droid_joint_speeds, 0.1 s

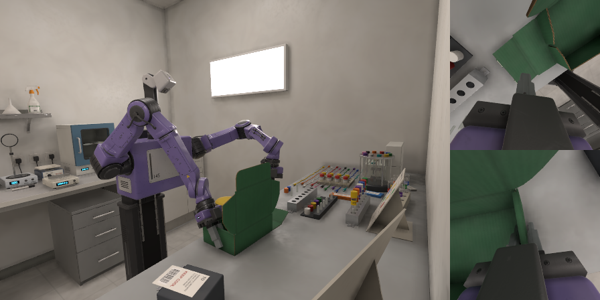R joints 140 -10 24 114 -93 -30 128, 526 -92 825, 55 -9 -83, -8 -100 5, 15. L joints 121 51 54 96 -38 -87 13, 525 242 908, -2 -17 -99, -73 -67 13, 0. Torso joints 669. Base. Camera 1050 -680 1262, -63 76 -14, 77 64 -4

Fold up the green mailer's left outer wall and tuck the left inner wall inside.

[0.01, -0.01, 0.00, 0.01, 0.01, 0.00, 0.00, 0.88, 0.00, 0.16, -0.29, -0.22, 0.18, 0.24, 0.87, 1.00, -0.002, 0.000, 0.000, 0.00]
